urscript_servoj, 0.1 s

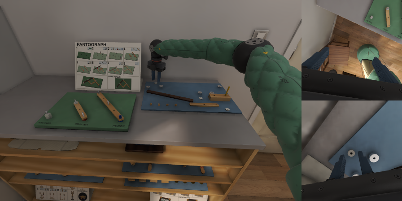R joints 100 22 -109 61 -74 82 78, 1009 -141 42, 0 0 -100, -66 -75 0, 33. L joints 169 67 -134 101 121 -116 30, 548 542 485, 0 0 -100, 0 -100 0, 110. Torso joints 538. Base. Head -6 34. Camera 150 -6 465, 82 -9 -57, -11 -99 0
servoj([1.7540, 0.3767, -1.9032, 1.0598, -1.2920, 1.4245, 1.3608]) # right
rq_move(179) # right
servoj([2.9511, 1.1763, -2.3325, 1.7648, 2.1184, -2.0242, 0.5243]) # left
rq_move(0) # left
set_torso([0.538])
set_base([0.000, 0.000, 0.0000])
set_head([-0.1125, 0.5945])

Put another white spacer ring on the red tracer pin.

servoj([1.7388, 0.3733, -1.9060, 1.0554, -1.2988, 1.4100, 1.3605]) # right
set_base([0.000, 0.000, 0.0001])
